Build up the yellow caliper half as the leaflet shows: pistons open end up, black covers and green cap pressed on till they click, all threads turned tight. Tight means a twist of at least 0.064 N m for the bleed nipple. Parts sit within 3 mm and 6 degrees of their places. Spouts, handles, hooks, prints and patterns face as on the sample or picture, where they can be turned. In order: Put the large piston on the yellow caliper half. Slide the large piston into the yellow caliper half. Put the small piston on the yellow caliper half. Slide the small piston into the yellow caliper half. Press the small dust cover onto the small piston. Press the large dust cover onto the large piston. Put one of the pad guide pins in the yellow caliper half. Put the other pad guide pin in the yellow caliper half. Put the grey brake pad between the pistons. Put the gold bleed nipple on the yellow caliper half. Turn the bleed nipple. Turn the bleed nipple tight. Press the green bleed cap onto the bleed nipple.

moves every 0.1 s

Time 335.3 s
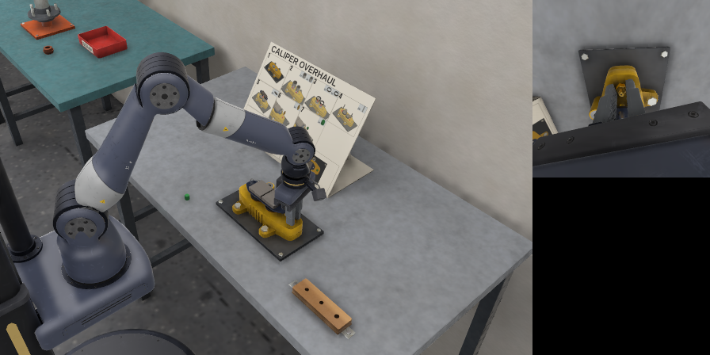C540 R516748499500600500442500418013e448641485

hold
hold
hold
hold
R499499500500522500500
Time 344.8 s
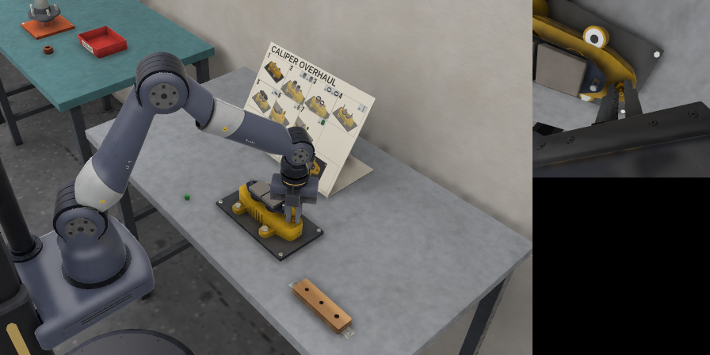C540 R515749499500600500597500475012e448641485

R500500499500554501500
R499500499500554501500
R499500499500551500510
R499500499500532500509
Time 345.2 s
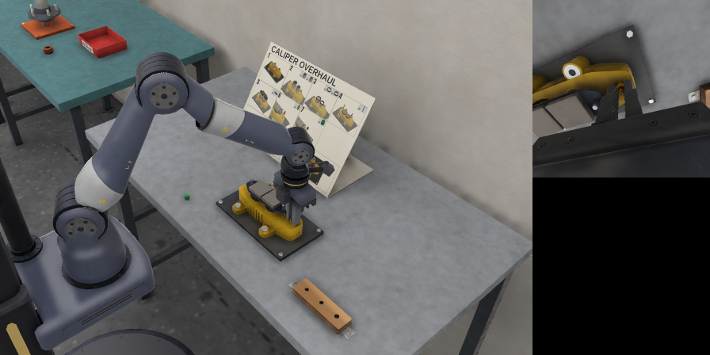C540 R515749499501600500550500414014e448641485

R499500500500512501500
R500500500
hold
hold
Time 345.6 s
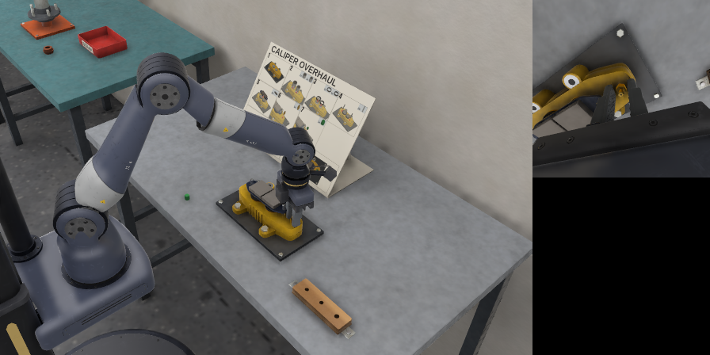C540 R516749499500600500541500409021e448641485

hold
R499499500500477499500
R499499500500455499500
R499499499500447500500
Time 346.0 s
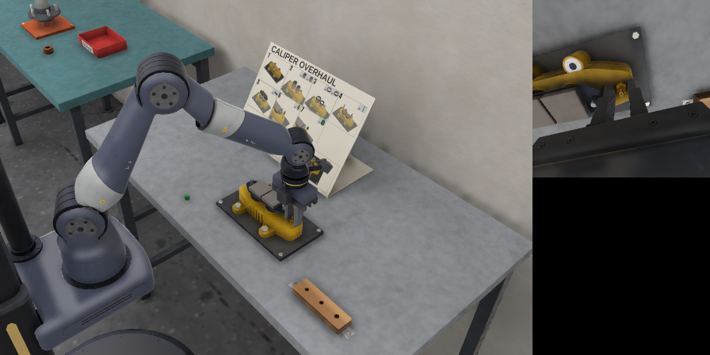C540 R515749499500600500568500427021e448641485

R499500499500446500500
R500500500500445499500
R500499500500446499500
R499499500500446500500
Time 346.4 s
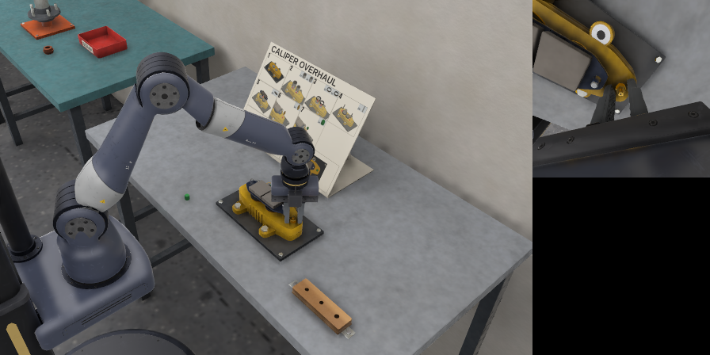C540 R516749499500600500600500508021e448641485

R499499499500447500500
R499500500501445500500
R499500500501446499500
R500499499500446499500
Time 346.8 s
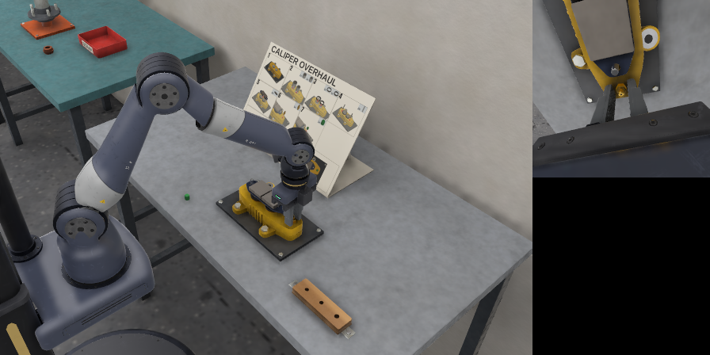C540 R515749499500600500563500578021e448641485

R500499499500446499500
R499499500500446500500
R499500500500446500500
R500500500500446499500
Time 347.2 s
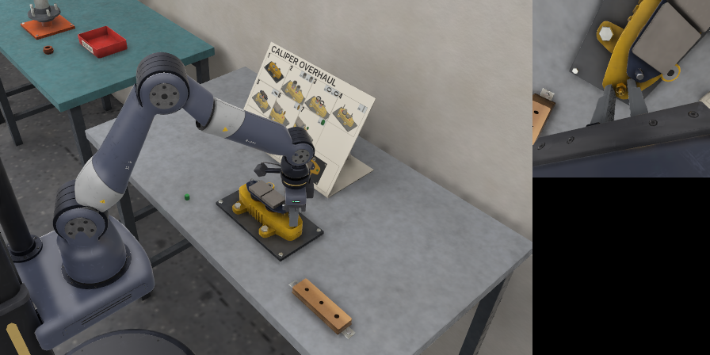C540 R515749499500600500497500600021e448641485

R500499499500446499500
R499499499500446500500
R499499500500446500500
R499500500500447499500
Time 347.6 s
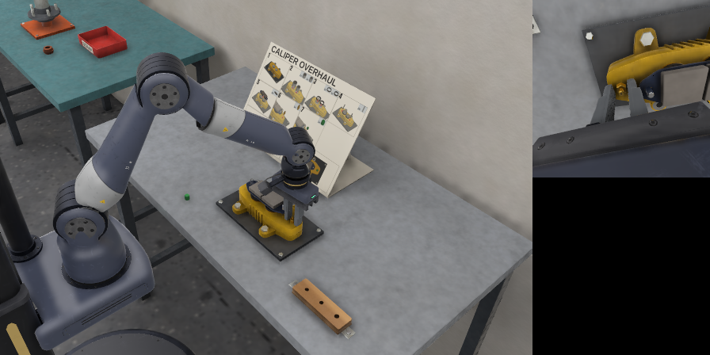C540 R515749499500600500420500560021e448641485

R499499500500446499500
R499499499500446500500
R500499499500446500500
R500500500500446499500
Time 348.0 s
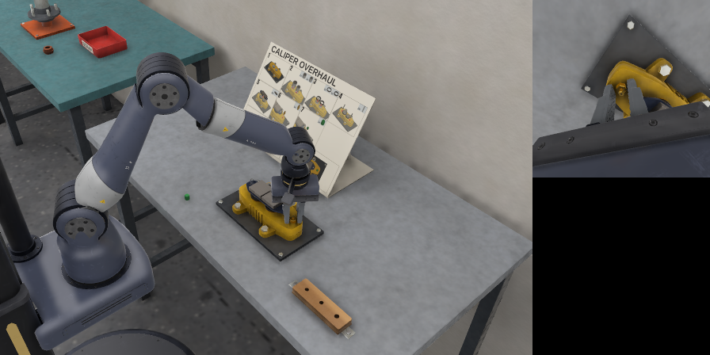C540 R515749499500600500401500483021e448641485

R499500500500446499500
R499499500500447500500
R500499499500449500500
R500500499501468499500
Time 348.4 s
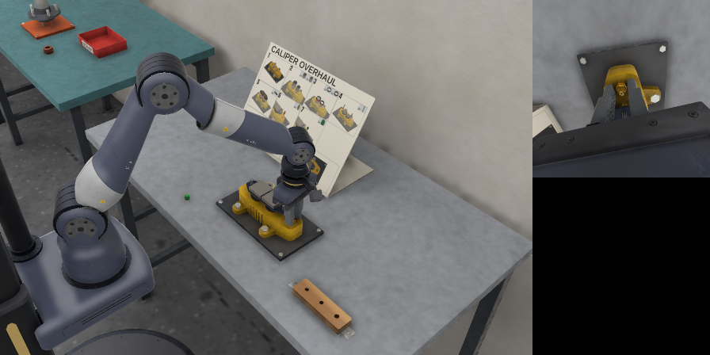C540 R515749499500600500434499425021e448641485

hold
R499499500500498500500
R499499500499500500479
hold
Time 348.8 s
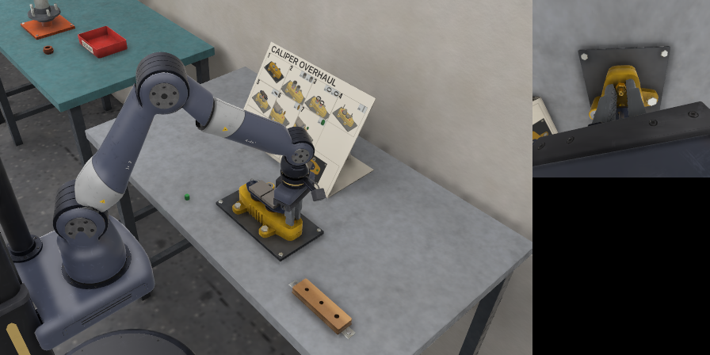C540 R515749499500600500442500419017e448641485

hold
hold
hold
hold
R499499499501522500500
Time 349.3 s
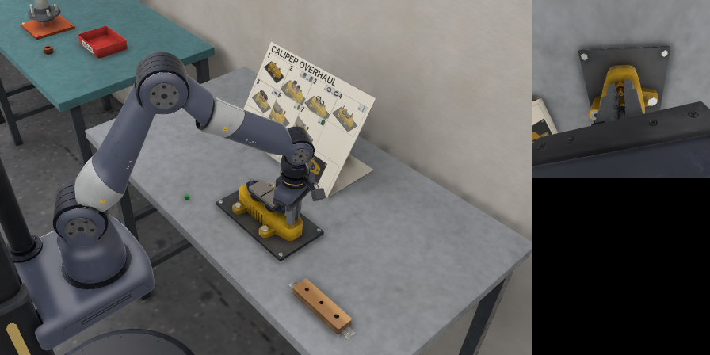C540 R515749499500600500439500421012e448641485

R499499499501543501500
R500499499500552501500
R500499499499553501500
R500499499499553500500
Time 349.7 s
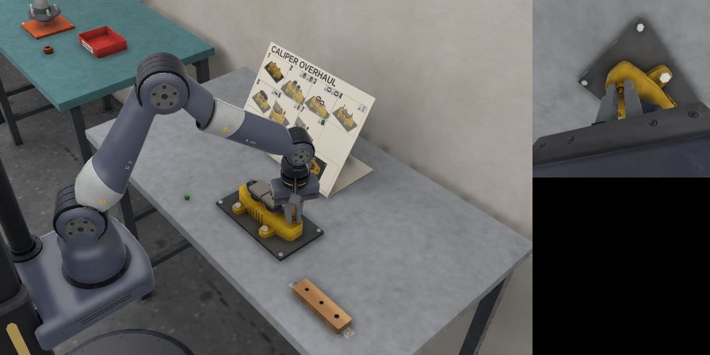C540 R515749499500600500401500485012e448641485

R500499499500553500500
R500499499500553500500
R500499499500552501500
R500499499500553501500
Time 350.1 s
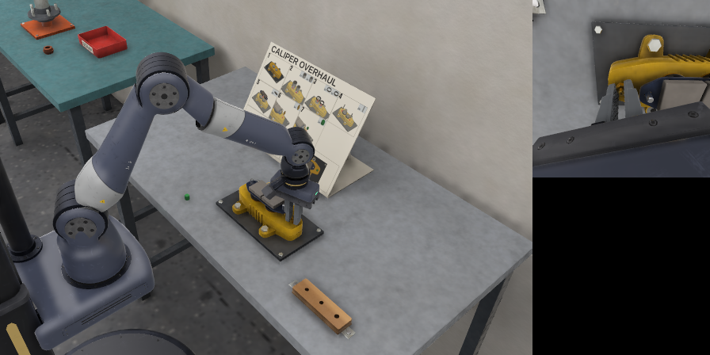C540 R515749499500600500420500560012e448641485

R500499499500553501500
R500499499500552500500
R500499499500553500500
R500499499500552501500
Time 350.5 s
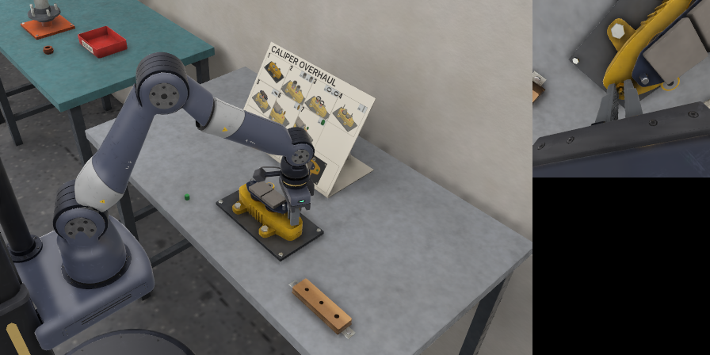C540 R515749499500600500475500597012e448641485

R500499499500553501500
R500499499500553500500
R500499499500553500500
R500499499500553501500
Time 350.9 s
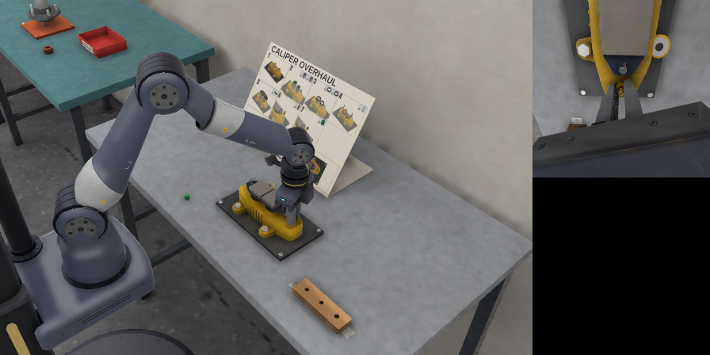C540 R515749499500600500551500586012e448641485

R500499499500551501500
R500499499500539500500
R500499499499527500500
R500499499499520500500
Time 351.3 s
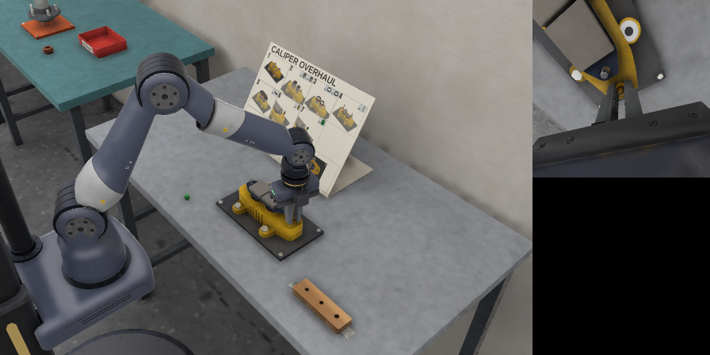C540 R515749499500600500592500539012e448641485

R500499499500518500500
R500499499500519500500
R500499499500519500500
R500499499500519500500
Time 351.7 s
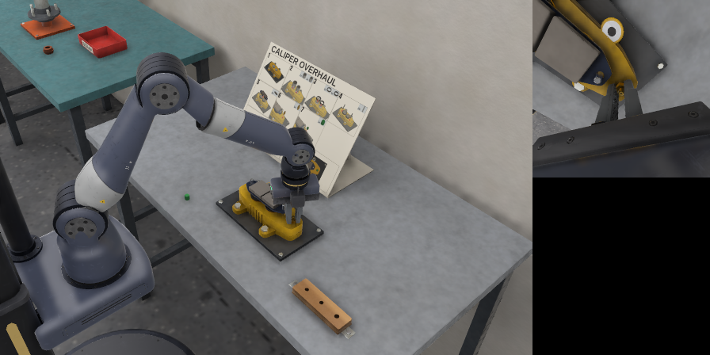C540 R515749499500600500599500513012e448641485

R500499499500518500500
R499499500500495500500
R500499500500488500500
hold
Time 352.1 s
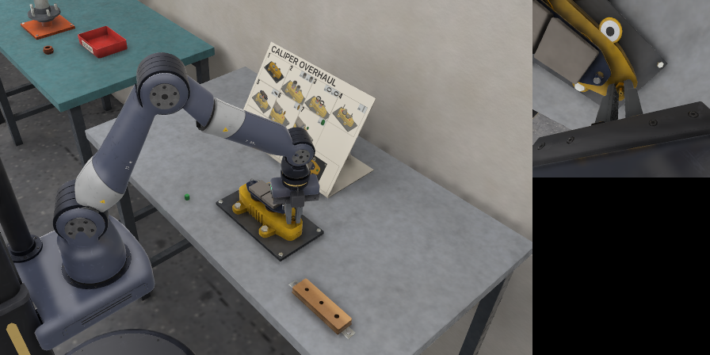C540 R515749499500600500599500514012e448641485

hold
hold
R500500500500500500510
R500500500500500500509
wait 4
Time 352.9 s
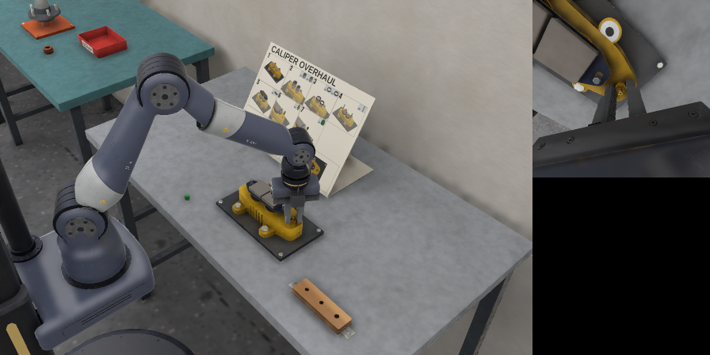C540 R516749499500600500599500514018e448641485

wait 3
R499499499
hold
hold
R499489500
R498478501
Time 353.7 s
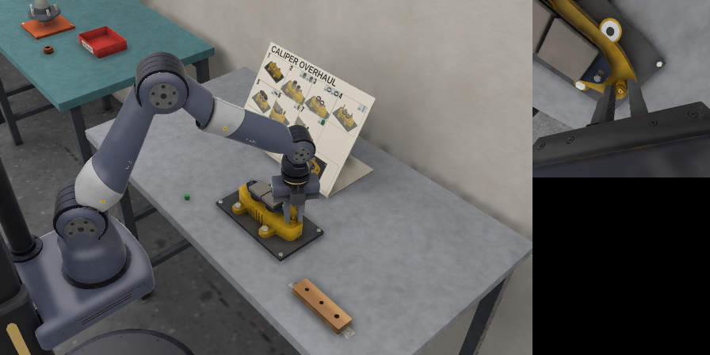C540 R515746499500600500599500514021e448641485

R491467504502499500500
R482464508504498501513
R468474515509496503500
R457489521513495505500
